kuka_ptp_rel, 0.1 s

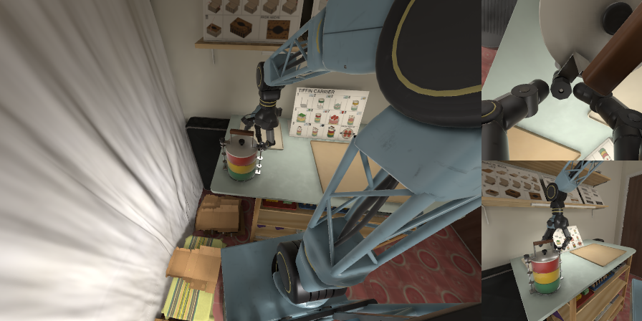R joints 2 0 2 119 0 61 -12, 529 -1 222, 1 0 -100, 98 20 1, 28, tips 0 -27 175, 30 112 167, 0 24 178, -30 116 164. Torso joints 472. Base. Camera 18 189 697, 66 -12 -74, -18 -98 0

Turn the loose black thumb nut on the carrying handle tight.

PTP_REL {A1 -0.06, A2 -0.31, A3 0.07, A4 0.34, A5 0.06, A6 -0.53, A7 -5.19}
GRIP(28.2)
